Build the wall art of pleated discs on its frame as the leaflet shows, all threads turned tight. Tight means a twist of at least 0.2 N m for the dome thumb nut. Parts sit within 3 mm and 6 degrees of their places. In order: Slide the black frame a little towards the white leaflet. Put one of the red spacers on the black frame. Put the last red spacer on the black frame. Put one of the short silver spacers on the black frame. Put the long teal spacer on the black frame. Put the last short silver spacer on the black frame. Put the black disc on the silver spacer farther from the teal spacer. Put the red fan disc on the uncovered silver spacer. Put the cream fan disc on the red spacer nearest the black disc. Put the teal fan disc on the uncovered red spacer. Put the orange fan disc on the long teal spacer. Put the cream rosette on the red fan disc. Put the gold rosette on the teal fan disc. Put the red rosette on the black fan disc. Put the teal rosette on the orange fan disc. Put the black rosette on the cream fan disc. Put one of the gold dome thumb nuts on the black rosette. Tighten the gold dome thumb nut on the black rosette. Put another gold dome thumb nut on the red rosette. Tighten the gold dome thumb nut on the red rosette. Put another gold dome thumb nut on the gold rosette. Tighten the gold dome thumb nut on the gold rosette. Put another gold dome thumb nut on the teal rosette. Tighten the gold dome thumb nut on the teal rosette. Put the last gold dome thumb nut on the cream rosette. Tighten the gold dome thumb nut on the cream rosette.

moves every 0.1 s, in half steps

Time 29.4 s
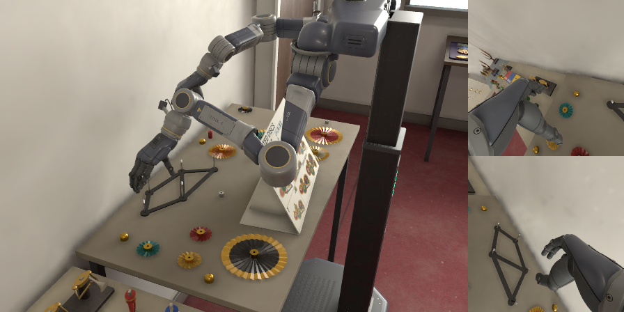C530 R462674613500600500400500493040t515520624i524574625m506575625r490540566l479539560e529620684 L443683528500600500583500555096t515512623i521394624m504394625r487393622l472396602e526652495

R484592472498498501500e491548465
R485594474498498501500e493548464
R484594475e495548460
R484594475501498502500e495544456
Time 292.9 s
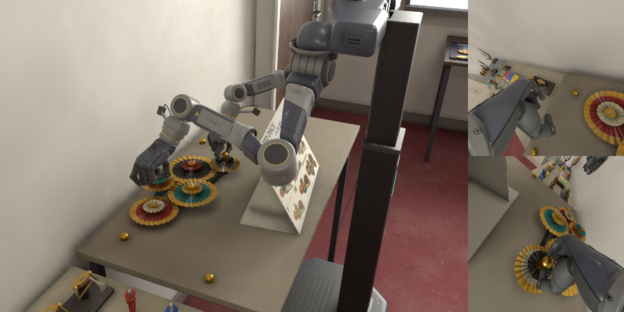C530 R491722622500600501458501409018t517524606i517569608m507545563r490542557l478542551e565667690 L442687528501600500584499555019t516477607i517429608m506457574r490460566l479461559e525650494

R502498499500414500500m500499504r500499504l500499501
R503498498498412501500m500498507l501498505
R505498497498410501500m500498507l500498504
R505498497500408500500m500500506r500500505l501498506
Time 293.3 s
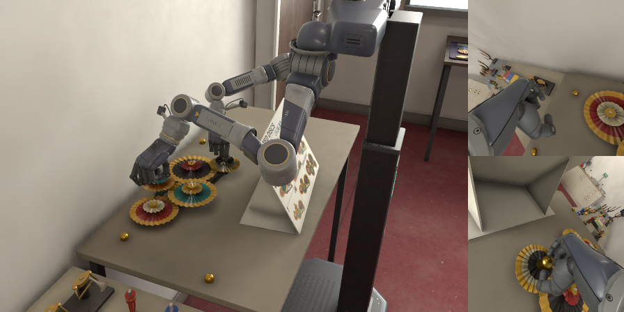C530 R491722622500600500523500403018t516523606i517571608m507542570r490541561l478540555e549658685 L442687528501600500584500555019t516477607i517429608m506457574r490460566l479461559e525650494

R503498498500408500500m500501504e418452437
R504498499500412500500m500501503r500500504l501500504
R503496501500440500500l500500502
hold
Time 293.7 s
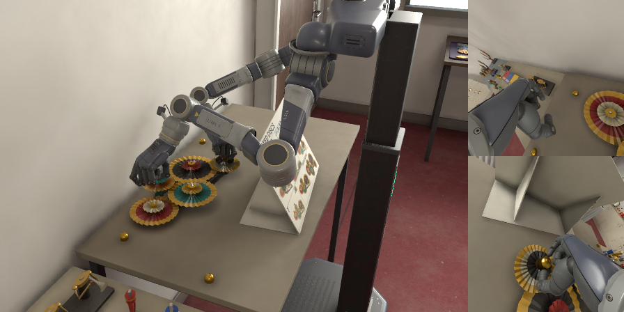C530 R491721621500600500569500428019t516523606i517571608m507543574r490541565l479539559e535650672 L442687527501600500584499555019t516477607i517429608m506457574r490460566l479461559e525650494

R504500502500496500500
hold
hold
R502500503501502502500t501503500i500498500r500500501
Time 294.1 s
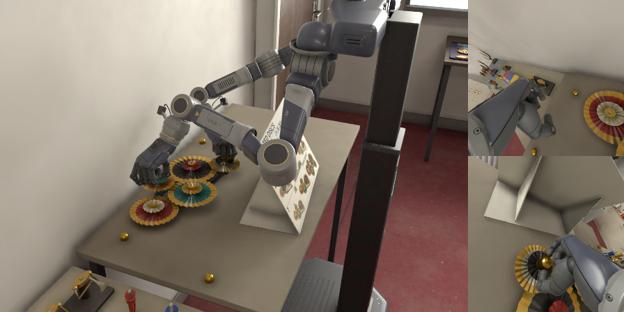C530 R491721621500600500570500428019t516523606i517570608m506543574r490541566l479539559e534650671 L442687528501600500584500555019t516477607i517429608m506457574r490460566l479461559e525650494

R502498503501504502500t501511500i501489500
R503498501500506500500t500502499i500498499r500499500
R503498501500506500500t500503498i500498498m500500498r500500498l500500498
R503500501498506501500t501504497i501496497m500500497r500500497l501500497
